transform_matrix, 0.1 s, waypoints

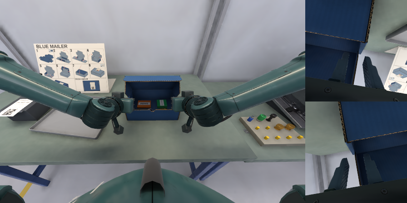R 471 -119 108, 85 9 -51, -11 99 -1, 30. L 466 116 106, 85 -9 -52, 11 99 1, 29. Base. Head 0 41. Camera 114 0 407, 75 0 -66, 0 -100 0
right matrix: -0.508 -0.107 0.855 0.471 -0.062 0.994 0.088 -0.119 -0.859 -0.008 -0.512 0.108; gripper: 0.030
left matrix: -0.511 0.112 0.852 0.466 0.066 0.994 -0.090 0.116 -0.857 0.010 -0.515 0.106; gripper: 0.029
base: 0.000 0.000 0.000
head: -0.001 0.720

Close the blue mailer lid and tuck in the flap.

right matrix: -0.581 -0.346 0.737 0.466 -0.225 0.938 0.264 -0.129 -0.782 -0.012 -0.623 0.113; gripper: 0.036
left matrix: -0.581 0.359 0.731 0.461 0.234 0.933 -0.272 0.126 -0.780 0.013 -0.626 0.116; gripper: 0.036
head: -0.016 0.713
